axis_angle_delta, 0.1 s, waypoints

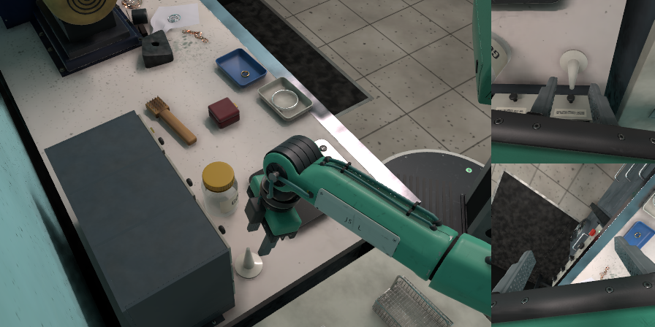R 531 -236 302, 0 0 -100, 0 100 0, 110. L 518 515 103, 22 16 -96, -56 83 1, 44. Camera 433 927 893, 15 -58 -80, -97 -22 -2

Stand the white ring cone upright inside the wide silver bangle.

right position: 0.0 0.0 0.0; rotation: -0.59 0.75 -0.30 0.2
left position: 0.7 0.4 -2.7; rotation: 0.39 -0.92 0.09 0.6
